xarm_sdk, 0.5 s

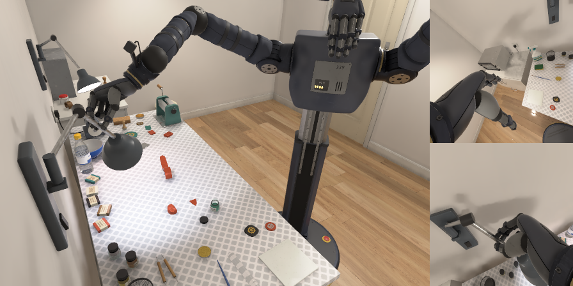R 677 -583 554, 70 8 -71, 11 -99 0, 8, tips 15 35 125, 24 58 126, 6 58 125, -10 40 66, -21 39 59. L 371 -41 710, 0 0 -100, -100 0 0, 96, tips 15 12 123, 21 -106 124, 4 -106 125, -13 -107 122, -28 -104 102. Camera 1207 -129 883, -82 -24 -52, -28 96 0
right.set_servo_cartesian([676.9, -582.8, 554.5, 180.0, -44.8, 6.3])
right.set_gripper_position(75)
right.move_thumb(15.4, 34.6, 124.7)
right.move_index(23.6, 57.9, 125.9)
right.move_middle(6.4, 58.2, 125.2)
right.move_ring(-10.0, 40.3, 66.1)
right.move_little(-21.0, 39.2, 59.2)
left.set_servo_cartesian([371.2, -41.0, 709.8, -180.0, -0.1, -89.9])
left.set_gripper_position(850)
left.move_thumb(15.0, 12.0, 123.1)
left.move_index(21.1, -105.6, 124.2)
left.move_middle(3.9, -106.2, 125.3)
left.move_ring(-12.6, -106.9, 121.5)
left.move_little(-28.2, -104.4, 102.2)

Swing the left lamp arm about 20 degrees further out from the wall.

right.set_servo_cartesian([676.6, -570.0, 554.5, 179.8, -44.9, 2.8])
right.set_gripper_position(0)
right.move_thumb(17.4, 56.0, 115.9)
right.move_index(21.7, 47.9, 121.1)
right.move_middle(5.4, 47.6, 120.3)
right.move_ring(-9.9, 40.2, 60.4)
right.move_little(-20.2, 40.3, 55.1)
left.set_servo_cartesian([371.4, -40.6, 709.9, -180.0, -0.1, -89.9])
